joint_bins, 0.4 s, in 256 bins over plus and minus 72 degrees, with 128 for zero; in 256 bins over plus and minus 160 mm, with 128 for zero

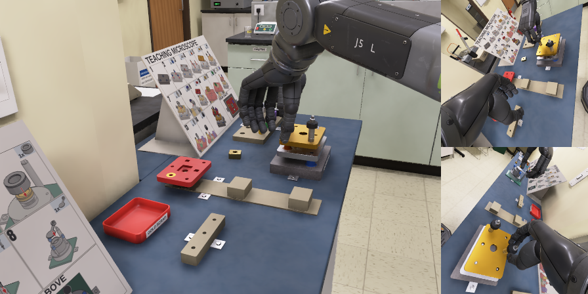R joints 92 31 -78 98 98 -65 -14, 460 -1 133, -1 0 -100, 17 99 0, 18, tips 14 28 124, 24 60 126, 6 62 125, -10 43 56, -22 41 51. L joints 139 77 -119 114 111 -64 -11, 419 299 202, 0 0 -100, -71 71 0, 36, tips 15 -21 124, 21 -72 125, 4 -72 125, -12 -73 122, -27 -75 109. Torso joints 254. Base. Camera 265 906 439, 36 -85 -40, -92 -38 -2

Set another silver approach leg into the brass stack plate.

135 126 120 150 78 115 230 9 128 128 128 128 128 128 128 127 127 128 128 128 128 128 128 128 128 128 128 128 128 128 95 128 128 128 128 128 128 128 128 128 128 128 128 128 128 128 127 128 128 128
